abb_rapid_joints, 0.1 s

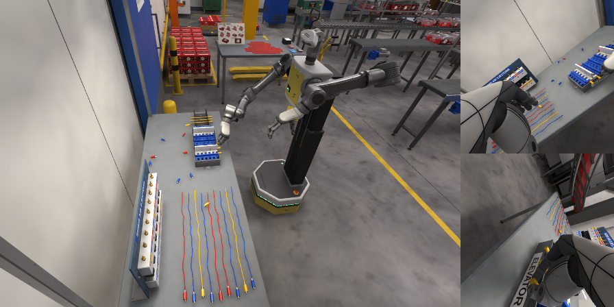R joints 48 6 -55 82 35 -55 -31, 658 178 58, 49 1 -87, -3 100 0, 0, tips 17 39 134, 17 62 135, 7 47 74, -11 37 68. L joints 49 140 -54 132 114 -36 15, 405 540 403, 0 0 -100, -100 0 0, 104, tips 9 10 133, 25 -112 135, 6 -113 135, -11 -113 131. Torso joints 817. Base. Camera 834 1369 1066, -16 -72 -68, -99 16 5
T_ROB_R: MoveAbsJ [48.3,5.8,-55.3,82.3,34.7,-55.1,-30.5], vmax, fine, tool0;
T_ROB_R: g_MoveTo 0.0;
T_ROB_R: Set_thumb [16.7,39.0,133.6];
T_ROB_R: Set_index [17.2,61.8,135.1];
T_ROB_R: Set_middle [6.9,47.4,74.2];
T_ROB_R: Set_ring [-11.0,37.4,68.3];
T_ROB_L: MoveAbsJ [48.5,140.1,-53.8,132.2,113.5,-35.7,15.5], vmax, fine, tool0;
T_ROB_L: g_MoveTo 103.7;
T_ROB_L: Set_thumb [8.8,10.0,133.1];
T_ROB_L: Set_index [24.9,-112.4,134.8];
T_ROB_L: Set_middle [6.5,-112.6,135.3];
T_ROB_L: Set_ring [-11.3,-113.2,131.3];
Set_torso [817.3];
Set_base [0.0,0.0,0.0];

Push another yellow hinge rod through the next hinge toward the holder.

T_ROB_R: MoveAbsJ [49.0,5.6,-55.1,81.2,35.5,-54.8,-31.1], vmax, fine, tool0;
T_ROB_R: g_MoveTo 0.4;
T_ROB_R: Set_thumb [19.5,55.2,128.0];
T_ROB_R: Set_index [20.1,46.6,128.8];
T_ROB_R: Set_middle [6.8,47.4,74.0];
T_ROB_R: Set_ring [-11.1,38.0,68.0];
T_ROB_L: MoveAbsJ [48.6,140.1,-53.8,132.2,113.6,-35.8,15.5], vmax, fine, tool0;
